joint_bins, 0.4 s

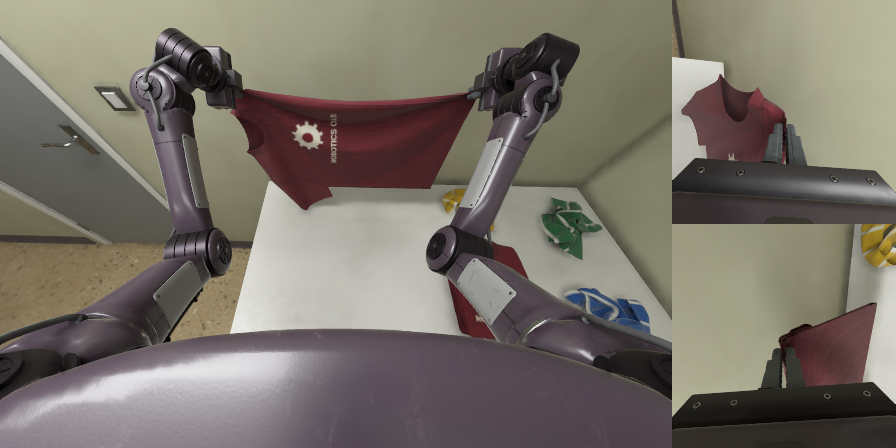R joints 47 0 22 87 -5 -83 -107, 729 -358 1325, 77 -1 -64, -64 0 -77, 5. L joints 46 6 8 85 -42 -80 -57, 736 258 1324, 76 -1 -65, 64 -1 76, 4. Torso joints 938. Base. Head 0 57. Camera 128 0 1635, 53 0 -84, 0 -100 0

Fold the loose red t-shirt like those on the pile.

128 128 128 128 128 128 128 15 128 128 128 128 128 128 128 15 128 128 128 128 128 128
